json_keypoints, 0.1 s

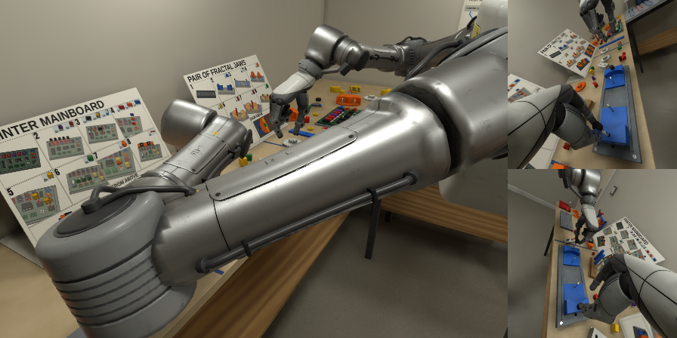R 502 -138 183, 0 0 -100, 57 82 0, 15, tips 15 28 134, 16 73 135, 7 47 80, -11 44 71. L 546 126 111, -1 -2 -100, -54 84 -1, 4, tips 16 -36 135, 17 -65 136, 7 -48 72, -11 -45 64. Base. Camera 99 677 533, 47 -76 -45, -85 -53 0
{"right": {"points": [502.6, -137.6, 303.0, 492.3, -152.2, 183.0, 512.6, -123.2, 183.0], "thumb": [14.9, 28.4, 134.1], "index": [16.1, 73.5, 134.9], "middle": [7.0, 46.6, 79.8], "ring": [-11.0, 43.8, 71.3]}, "left": {"points": [547.2, 128.5, 231.2, 539.8, 135.9, 111.1, 552.4, 116.1, 111.4], "thumb": [16.2, -36.4, 134.5], "index": [16.7, -64.6, 135.9], "middle": [7.1, -47.7, 72.5], "ring": [-10.8, -44.9, 64.3]}, "base": [0.0, 0.0, 0.000]}

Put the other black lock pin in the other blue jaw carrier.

{"right": {"points": [502.7, -137.5, 302.9, 492.4, -152.2, 182.9, 512.7, -123.1, 182.9], "thumb": [15.1, 28.5, 134.2], "index": [16.0, 72.9, 134.9], "middle": [6.9, 46.8, 79.8], "ring": [-11.0, 43.7, 70.8]}, "left": {"points": [547.3, 127.9, 226.4, 540.9, 133.9, 106.3, 551.6, 117.0, 106.5], "thumb": [18.3, -41.7, 133.3], "index": [17.9, -59.5, 134.9], "middle": [7.0, -47.4, 72.4], "ring": [-10.8, -44.8, 64.1]}, "base": [0.0, 0.1, 0.000]}
